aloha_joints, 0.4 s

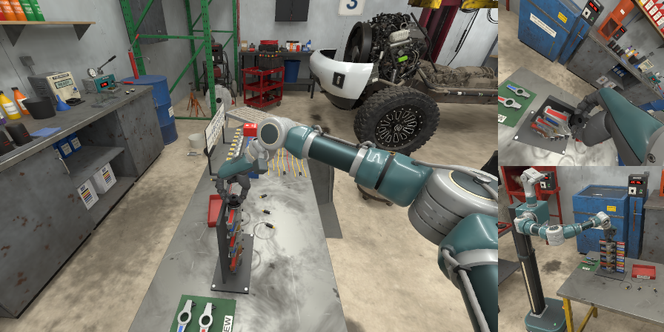R joints 94 27 -89 78 110 -60 -30, 597 41 1107, 0 0 -100, 22 97 0, 20, tips 17 28 124, 24 63 125, 6 64 126, -10 43 56, -22 42 51. Torso joints 763. Base. Camera 142 -2 1505, 84 0 -55, 0 -100 0
[1.634, 0.469, -1.552, 1.370, 1.912, -1.052, -0.515, 0.21, 0.017, 0.028, 0.124, 0.024, 0.063, 0.125, 0.006, 0.064, 0.126, -0.010, 0.043, 0.056, -0.022, 0.042, 0.051, 0.763, 0.000, 0.000, 0.000]

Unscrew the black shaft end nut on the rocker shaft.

[1.565, 0.185, -1.407, 0.818, 2.100, -1.642, -1.483, 0.05, 0.013, 0.041, 0.120, 0.023, 0.055, 0.123, 0.006, 0.055, 0.123, -0.010, 0.043, 0.055, -0.021, 0.042, 0.051, 0.767, 0.000, 0.000, 0.000]
